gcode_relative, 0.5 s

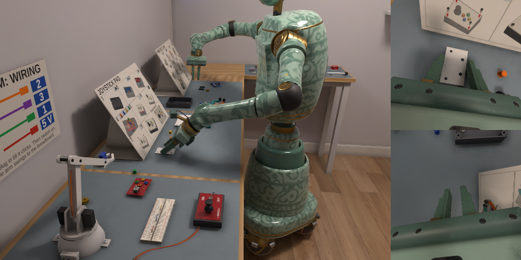R 462 -248 905, 3 38 -92, 100 7 6, 19. L 561 435 817, 72 -9 -69, -13 -99 0, 44. Base. Camera 416 1451 1372, 3 -90 -43, -100 -3 -1

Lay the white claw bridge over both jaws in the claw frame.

T2 G91 G1 X-3.2 Y-20.2 Z27.8 A0.0 B0.0 C-3.3 S33.7
